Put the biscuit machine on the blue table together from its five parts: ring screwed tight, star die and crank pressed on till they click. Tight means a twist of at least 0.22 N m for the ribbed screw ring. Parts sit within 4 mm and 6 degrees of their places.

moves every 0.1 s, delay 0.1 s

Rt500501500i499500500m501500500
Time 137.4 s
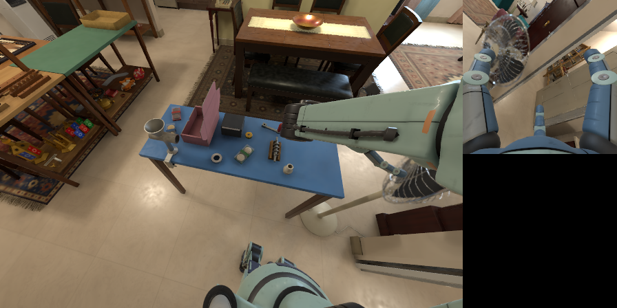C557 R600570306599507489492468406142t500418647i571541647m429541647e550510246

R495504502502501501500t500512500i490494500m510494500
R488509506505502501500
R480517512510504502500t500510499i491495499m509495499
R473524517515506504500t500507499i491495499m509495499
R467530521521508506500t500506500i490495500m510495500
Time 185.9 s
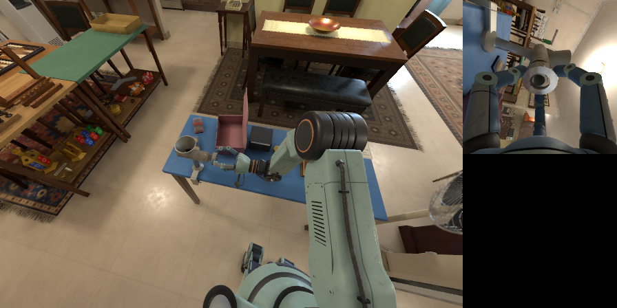C557 R483651337402500522503402517050t500467646i528517646m471517646e549565302

R494499501
R495499501
hold
R499500500
hold
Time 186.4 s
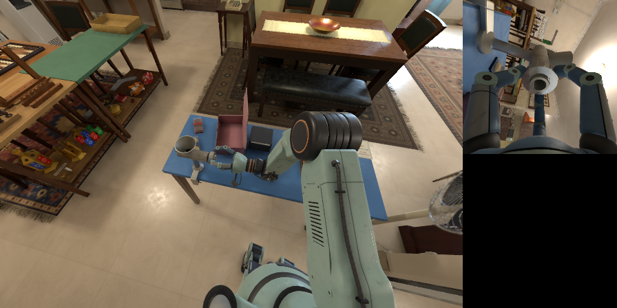C557 R480650338402501522503402517050t500467646i528516646m471516646e547565302

hold
R497499501
R493499502
R492499502
R493500501
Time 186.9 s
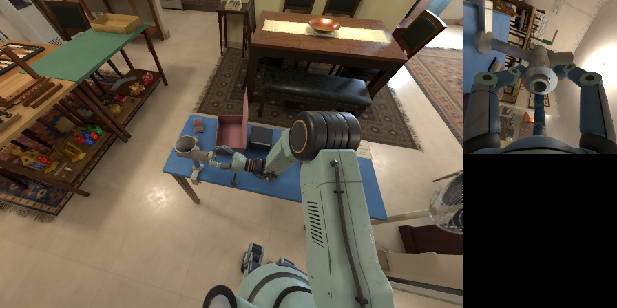C557 R478650338402500522503402517050t500467646i528516646m471516646e546565302

R495500501
R496499501499500501500
R498499501491500503500i471482485m532480482
R498499501480500505500
R498499500465500508500
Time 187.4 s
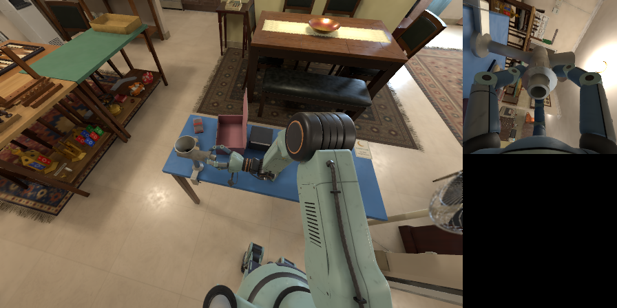C557 R476650339403500522505403523050t500467646i528516645m471515646e544566303

R498499500453499511500
R497499500447499513500
R497499500446500513500
R497499500446500513500
R497499500446500513500
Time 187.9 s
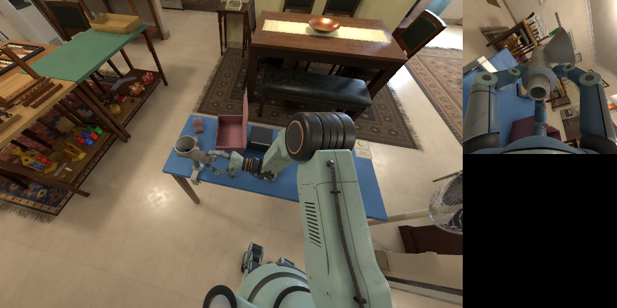C557 R476650339402500522519454587050t500467646i528516645m471516646e544565302

R497499500446500513500
R497499500447500513500
R497499500446500513500
R497499500446500513500
R497499500445500513500i472480485
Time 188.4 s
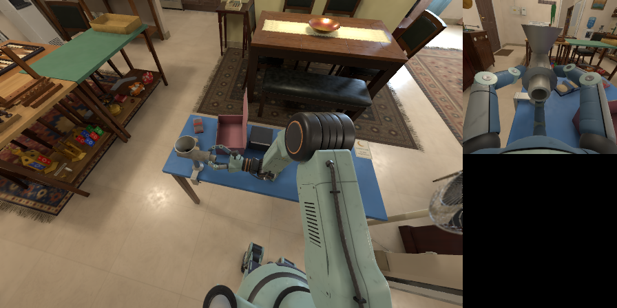C557 R476651339402500522519552583050t500467646i528516645m471516646e544566303

R497499500446500512500
R497499500447500512500
R497499500445500513500
R497499500445500513500
R497499500446500513500i470481484
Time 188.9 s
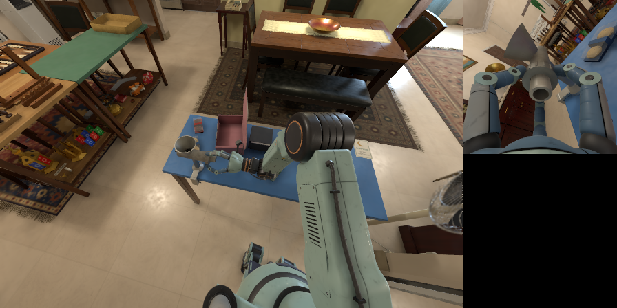C557 R476651339402500522500600498050t500467646i529516646m471516646e544566303

R497499500446500512500
R497499500445500512500
R497499500445500513500
R497499501445500513500
R497499501445499513500
